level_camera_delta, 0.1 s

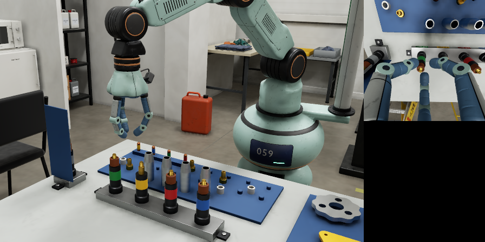R -123 301 819, -1 100 -1, 51 0 -86, 23, tips 0 -20 146, 17 10 146, -17 10 146. Base. Camera 469, 1 32 95, 100 -2 0

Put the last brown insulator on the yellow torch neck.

R534521538501495499502t500500500i502501501m499501501 B500500500
